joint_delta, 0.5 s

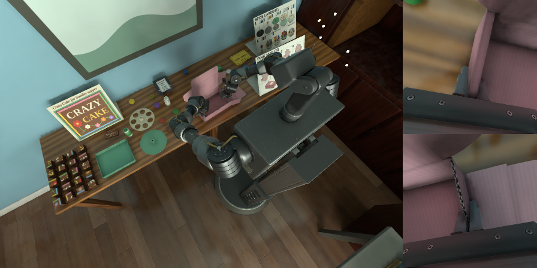R joints 61 21 -98 74 -48 -36 133, 577 -172 18, 36 -1 -93, -2 -100 0, 3. L joints 56 9 -90 67 -53 -44 131, 569 68 20, 38 0 -93, -2 -100 -1, 9. Torso joints 882. Base. Camera -62 404 1219, 36 -19 -91, -58 -81 -6

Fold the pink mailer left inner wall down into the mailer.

R494491496480508511490502 L489487476464549505470499 T498
